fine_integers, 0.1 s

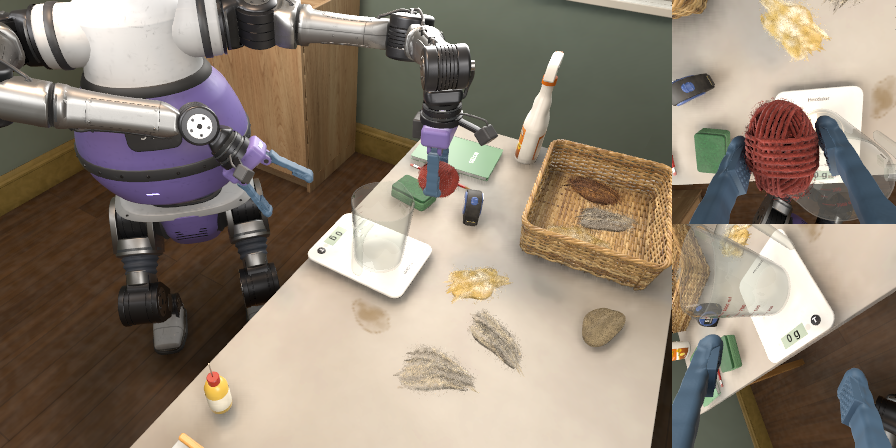R 406 256 159, 15 67 -73, -10 -72 -69, 100. L 488 525 210, 3 8 -100, 82 -58 -2, 55. Camera 1153 185 741, -73 16 -67, 22 98 0
40573,25578,15852,-23795,1967,-1305,10000,48759,52532,21012,-27439,-14157,-977,5514

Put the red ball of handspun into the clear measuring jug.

40573,25573,15860,-23794,1968,-1309,10000,48280,47872,23499,-27883,-13852,-500,4433
